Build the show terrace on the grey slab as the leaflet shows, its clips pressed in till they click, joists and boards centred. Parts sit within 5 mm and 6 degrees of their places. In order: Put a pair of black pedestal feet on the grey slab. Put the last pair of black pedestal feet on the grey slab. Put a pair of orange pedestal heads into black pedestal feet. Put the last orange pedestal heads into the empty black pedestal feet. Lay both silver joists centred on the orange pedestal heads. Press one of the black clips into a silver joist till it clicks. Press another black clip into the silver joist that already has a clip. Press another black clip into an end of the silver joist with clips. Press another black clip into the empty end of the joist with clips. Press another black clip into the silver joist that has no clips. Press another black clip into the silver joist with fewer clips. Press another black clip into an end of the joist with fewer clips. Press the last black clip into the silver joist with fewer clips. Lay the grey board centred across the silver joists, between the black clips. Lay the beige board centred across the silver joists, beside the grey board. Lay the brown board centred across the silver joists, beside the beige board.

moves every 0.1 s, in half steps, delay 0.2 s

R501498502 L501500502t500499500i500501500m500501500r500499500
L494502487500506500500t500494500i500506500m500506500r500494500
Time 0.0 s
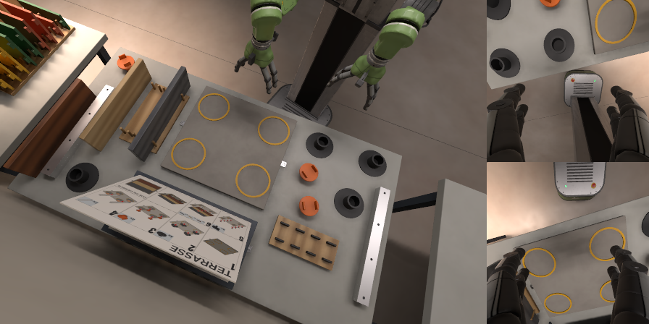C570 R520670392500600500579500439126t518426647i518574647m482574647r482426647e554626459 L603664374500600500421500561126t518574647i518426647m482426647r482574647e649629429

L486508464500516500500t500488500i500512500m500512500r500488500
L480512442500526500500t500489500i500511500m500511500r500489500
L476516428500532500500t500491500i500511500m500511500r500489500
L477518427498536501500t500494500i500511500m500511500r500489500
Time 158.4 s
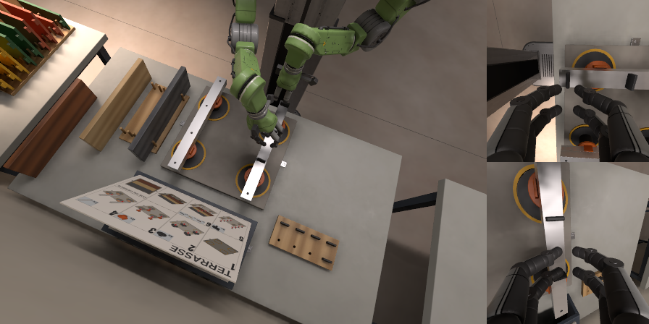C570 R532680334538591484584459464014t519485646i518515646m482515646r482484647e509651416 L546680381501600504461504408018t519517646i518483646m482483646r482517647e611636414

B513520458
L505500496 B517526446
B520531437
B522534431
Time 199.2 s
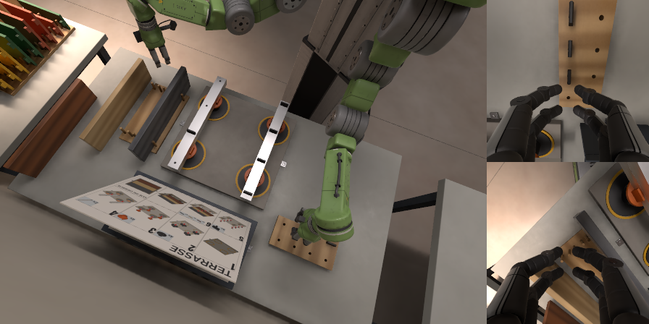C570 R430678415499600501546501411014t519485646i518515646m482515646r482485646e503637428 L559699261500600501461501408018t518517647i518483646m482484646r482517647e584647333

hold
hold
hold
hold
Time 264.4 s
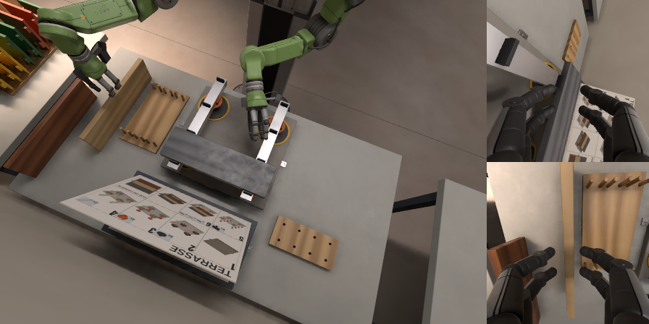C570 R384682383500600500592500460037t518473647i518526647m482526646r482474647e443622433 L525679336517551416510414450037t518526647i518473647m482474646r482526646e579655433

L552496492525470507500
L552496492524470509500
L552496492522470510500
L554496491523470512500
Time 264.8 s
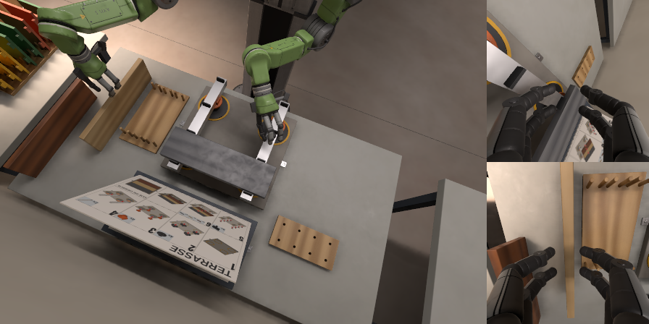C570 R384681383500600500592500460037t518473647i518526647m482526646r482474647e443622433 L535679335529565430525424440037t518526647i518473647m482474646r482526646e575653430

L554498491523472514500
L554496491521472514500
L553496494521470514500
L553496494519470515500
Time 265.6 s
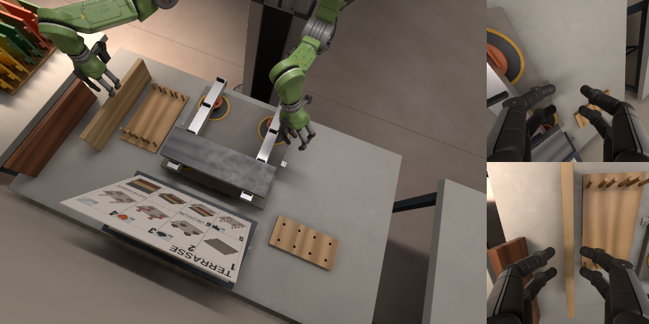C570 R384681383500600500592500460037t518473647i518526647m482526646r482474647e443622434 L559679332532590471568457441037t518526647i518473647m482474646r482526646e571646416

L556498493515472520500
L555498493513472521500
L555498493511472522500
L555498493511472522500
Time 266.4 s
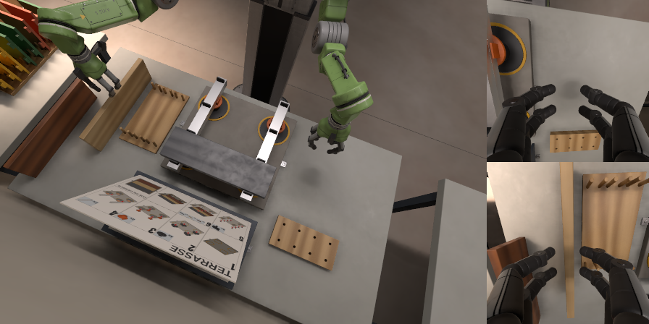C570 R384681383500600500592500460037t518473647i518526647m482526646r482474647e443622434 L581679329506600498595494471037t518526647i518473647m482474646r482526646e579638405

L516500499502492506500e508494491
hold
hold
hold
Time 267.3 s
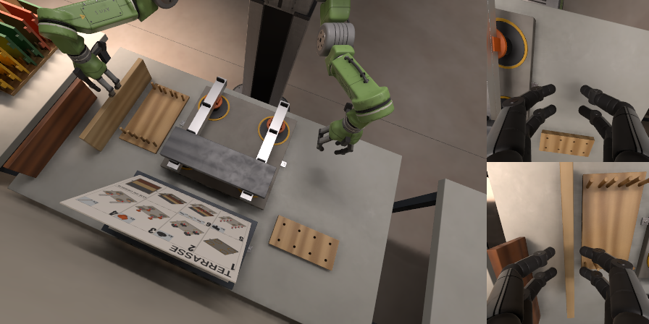C570 R384681383500600500592500460037t518473647i518526647m482526646r482474647e443621434 L585679329501600500597499477037t518526647i518473647m482474646r482526646e581636404

hold
R503528501e499524498
R504562501500498500500e502534499
R504584501
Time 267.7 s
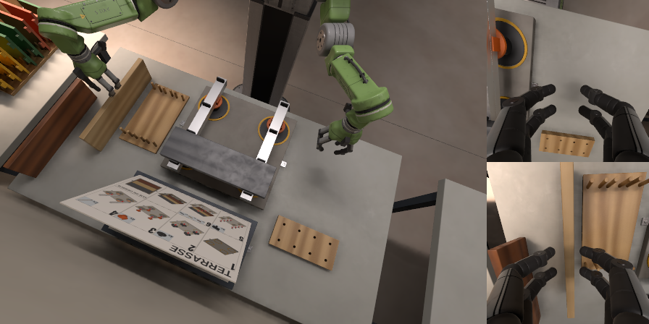C570 R384681384500600500592500460037t518473647i518526647m482526646r482474647e443621434 L585679329501600500597499477037t518526647i518473647m482474646r482526646e581637404

R502588499
R503580503
R501556502
R501528502
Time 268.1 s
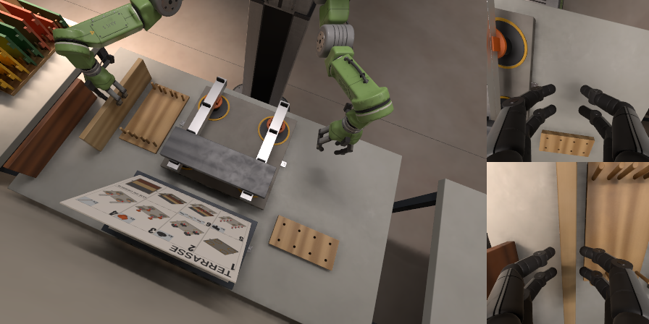C570 R385698383501600501592500461037t518473647i518526647m482526646r482474647e443628433 L585679329501600500597499477037t518526647i518473647m482474646r482526646e581638403

R503508503
hold
hold
hold
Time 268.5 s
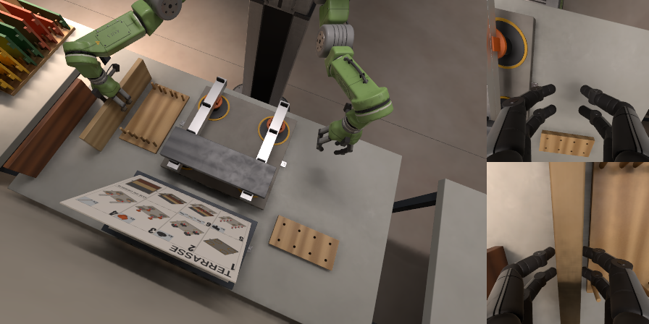C570 R385706384500600500592500461037t518473647i518526647m482526646r482474647e443631433 L585679329501600500597499477037t518526647i518473647m482474646r482526646e581638403

hold
Rt500505500i500495500m500495500r500505500
hold
Rt500505500i500495500m500495500r500505500 L501498502
Rt500505500i500495500m500495500r500505500
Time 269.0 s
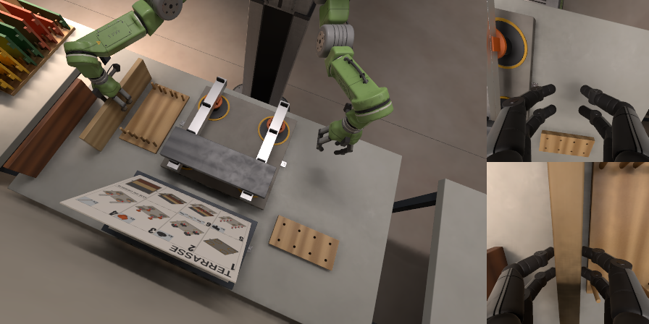C570 R385706384500600500592500461030t518477647i518523647m482523646r482477647e443631433 L585679329501600500597499477037t518526647i518473647m482474646r482526646e581638403

Rt500505500i500495500m500495500r500505500
Rt500505500i500495500m500495500r500505500
Rt500505500i500495500m500495500r500505500
Rt500501500i500500499m500500499r500505500
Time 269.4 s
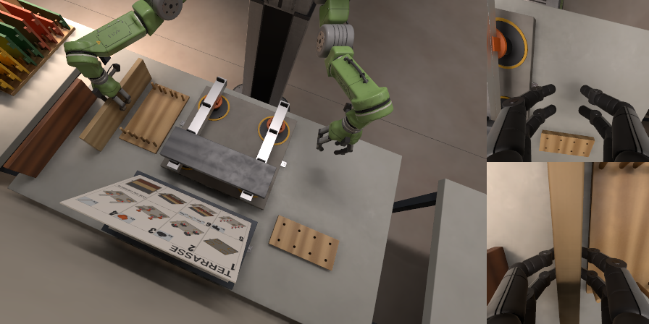C570 R385706384500600500592500461021t518482647i518519647m482519647r482482647e443631433 L585679329501600500597499477037t518526647i518473647m482474646r482526646e581637403

Rt500506498i500491497m500492497r500508497
Rt500516493i500476490m500477490r500522490
Rt500525487i500464480m500465481r500533480
Rt500526486i500462478m500463479r500536479
R503480501r500535479
R503450501
R507416496499496504500
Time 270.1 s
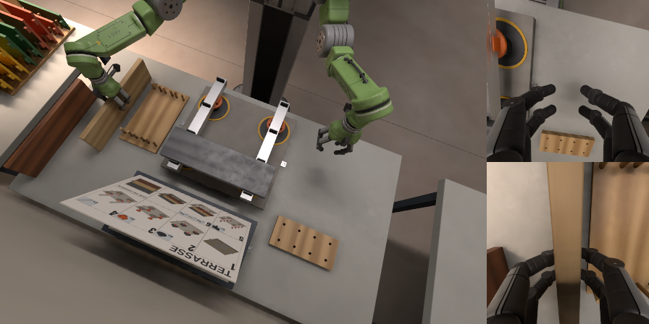C570 R385706384500600500592500461015t518486646i518516646m482516646r482485646e443631433 L585679329501600500597499477037t518526647i518473647m482474646r482526646e581637403

R521388493501492510500
R541384489505486515500
R560394483506480519500
R571414480507476523500
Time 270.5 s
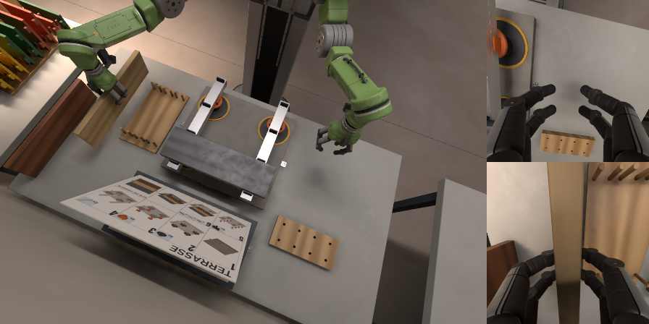C570 R387689383496600501594505465015t518486646i518516646m482516646r482485646e449628435 L584679329501600500597499477037t518526647i518473647m482474646r482526646e581637403

R575434478506474525500
R575450478507472527500
R574460481505472528500e564508516
R574466481502472527500e559512521
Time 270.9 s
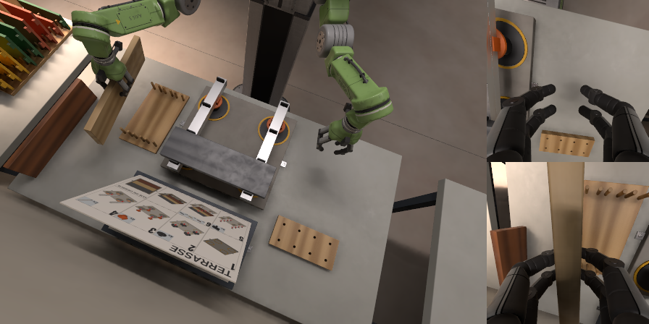C570 R402674379478597503596523483015t518486646i518516646m482516646r482485646e464629437 L585679329501600500597499477037t518526647i518473647m482474646r482526646e581637403

R576474480500472527500e557516526
R574480481498472528500e551518530
R574484483498474528500e546516534
R572488483498474526500e541516537
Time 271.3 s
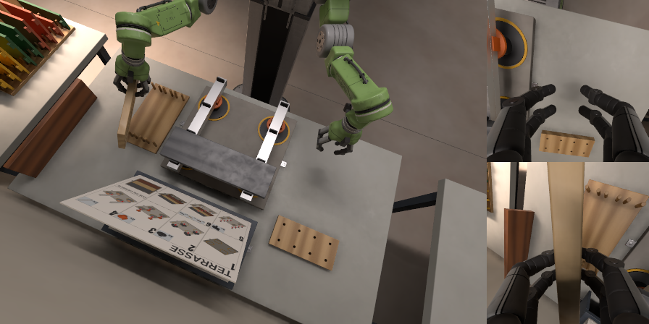C570 R415669374460592499592540501015t518486646i518516646m482516646r482485646e473632442 L585679329501600500597499477037t518526647i518473647m482474646r482526646e581637403

R572492483496474526500
R572494483493472525500
R573496485491472526500
R571496486491474526500
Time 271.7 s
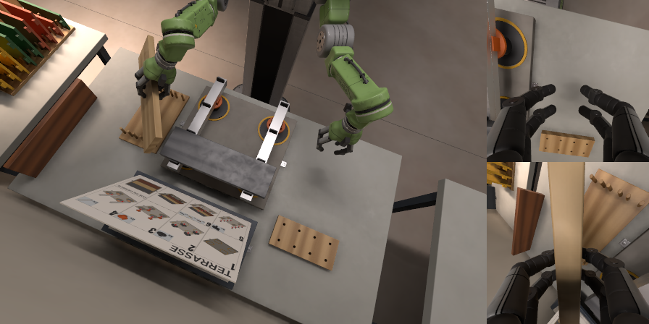C570 R432667369441580486577561519015t518486646i518516646m482516646r482485646e485637453 L585679329501600500597499477037t518526647i518473647m482474646r482526646e581637403

R570498484491474524500
R570498484488472523500
R569500485486472523500
R569500487484472524500
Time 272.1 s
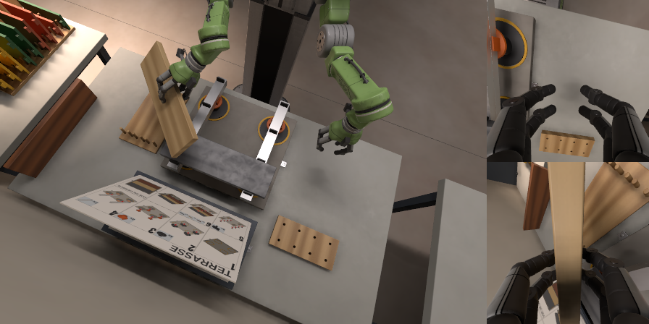C570 R447667365432566468559575529015t518486646i518516646m482516646r482486646e488642462 L585679329501600500597499477037t518526647i518473647m482474646r482526646e581637403

R569500487484472522500
R569498485484474522500
R569498485483474520500
R569500485481472521500
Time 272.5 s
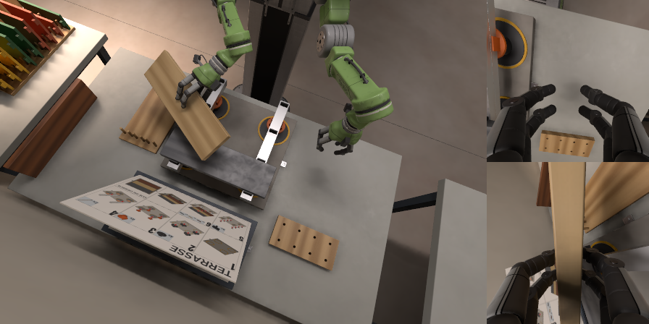C570 R463667360431549447539587530015t518486646i518516646m482516646r482486646e489646469 L585679329501600500597499477037t518526647i518473647m482474646r482526646e581637403

R567502485481472519500
R565504486480472517500
R565506486478472517500
R567514485478474515500
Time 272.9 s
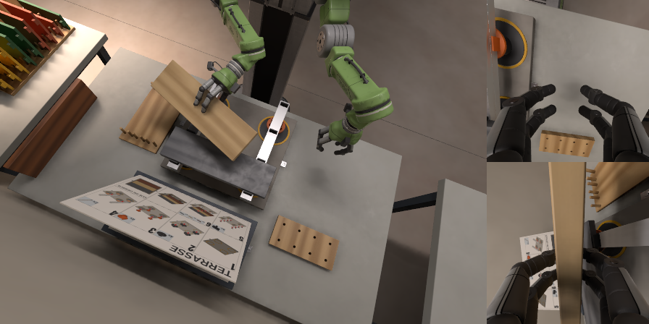C570 R478668355438530428519595523015t518486646i518516646m482516646r482486646e487649473 L585679329501600500597499477037t518526647i518473647m482474646r482526646e581637403

R566522483477474514500
R562540483477474514500
R554562485478476511500
R539568492485482507500
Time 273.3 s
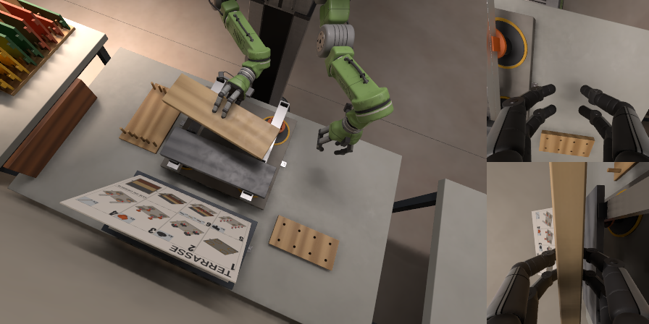C570 R491671352449512415506599511015t518486646i518516646m482516646r482486646e487653473 L585679329501600500597499477037t518526647i518473647m482474646r482526646e581637403

R518558496
R503536501498498501500
R497514503
R497502503
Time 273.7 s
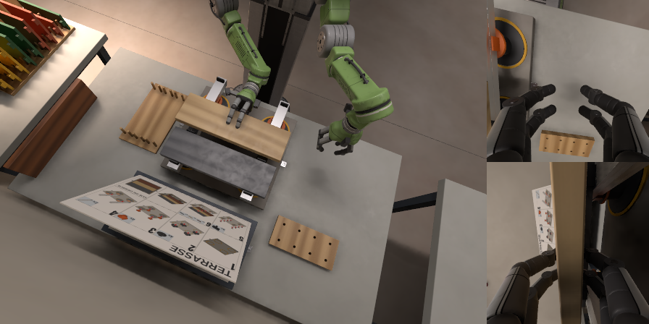C570 R500684349460500408499600500015t518486646i518516646m482516646r482486646e489657469 L585679329501600500597499477037t518526647i518473647m482474646r482526646e581637403

hold
hold
hold
hold
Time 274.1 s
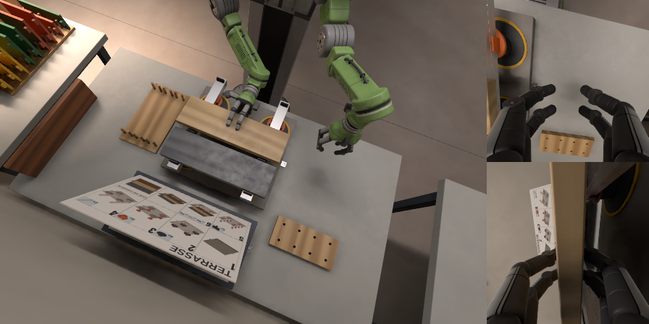C570 R500687349461500408499600500014t518486646i518516646m482516646r482486646e490658469 L585679329500600500597500477037t518526647i518473647m482474646r482526646e581637403

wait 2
R497498505
R497500505
R497500505
R497500503
R497504503
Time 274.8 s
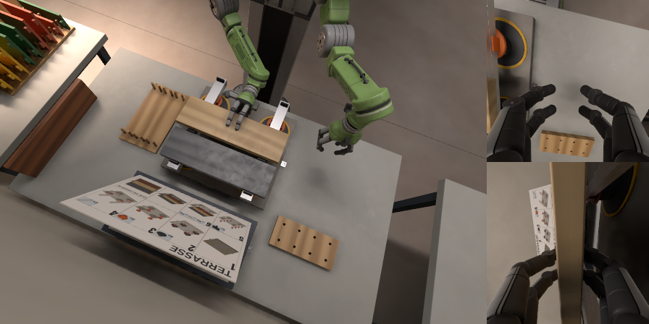C570 R500687349461500408499600500014t518486646i518516646m482516646r482486646e489658469 L585679329500600500597500477037t518526647i518473647m482474646r482526646e581637403

R499506503
R501506504
R501506504
R499506503
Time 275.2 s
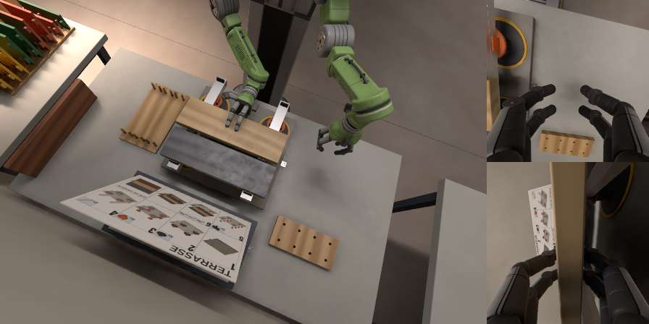C570 R500689349461500408499600500015t518486646i518516646m482516646r482486646e490658468 L585679329500600500597500477037t518526647i518473647m482474646r482526646e581637403

R499506503
R499508503499500498500
R499508503
R499506503
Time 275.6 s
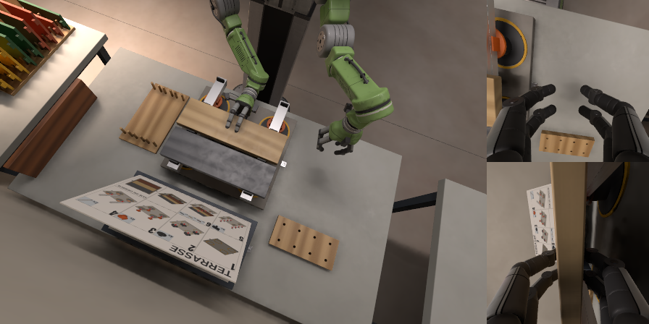C570 R500691349461500408499600500014t518486646i518516646m482516646r482486646e490658468 L585679329500600500597500477037t518526647i518473647m482474646r482526646e581637403

R501504502
hold
hold
hold
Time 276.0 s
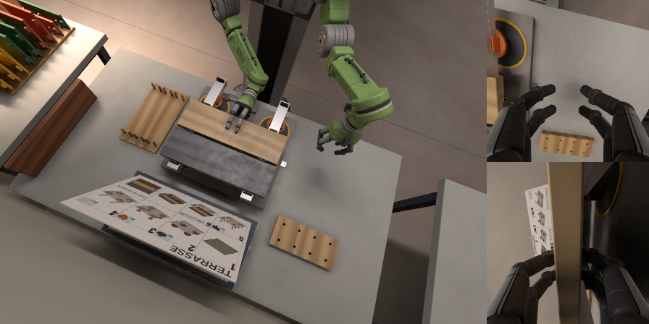C570 R500693349461500408500600500014t518486646i518516646m482516646r482486646e490659467 L585679329500600500597500477037t518526647i518473647m482474646r482526646e581637403

R499502503t500519491i500470485m500471486r500527487
Rt500507497i500489496m500489496r500510496
R497500503t500499500i500501500m500501500r500500499
Rr500499500
Rt500499500i500502500m500502500
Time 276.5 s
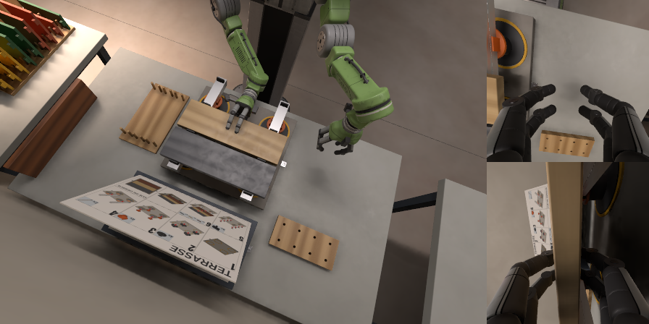C570 R500693349461500408500600500017t518484646i518517647m482517646r482484646e491659467 L585679329500600500597500477037t518526647i518473647m482474646r482526646e581637403

R500498506t500499500i500502500m500502500r500499500
R508500525t500495500i500505500m500505500r500495500
R519502546t500491500i500508500m500508500r500490500
R528500569m500506500r500492500
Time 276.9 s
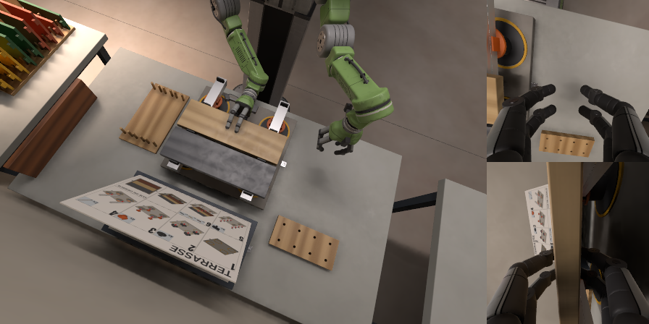C570 R500693351461500408500600500023t518481647i518520647m482520646r482482646e490659468 L585679329500600500597500477037t518526647i518473647m482474646r482526646e581637403

R531494578i500504500m500504500
R527476571
R521450554
R511426528498500501500
